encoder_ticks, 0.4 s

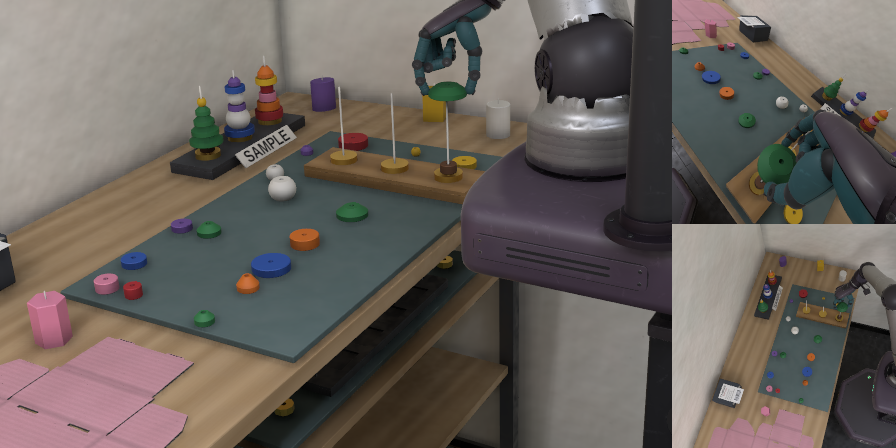R joints 47 39 -15 93 51 72 -106, 392 -296 1016, -11 25 -96, 91 42 0, 34, tips 15 12 124, 15 78 125, 6 44 66, -10 42 59, -22 41 54. Torso joints 747. Base. Camera -330 1080 1504, 51 -75 -41, -84 -54 -7
2582,2487,1879,3102,2630,2862,845,34,15,12,124,15,78,125,6,44,66,-10,42,59,-22,41,54,747,0,0,2048

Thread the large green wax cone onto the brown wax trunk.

2583,2497,1882,3106,2634,2852,836,19,15,18,124,15,73,125,6,44,67,-11,42,58,-21,41,54,747,0,0,2048
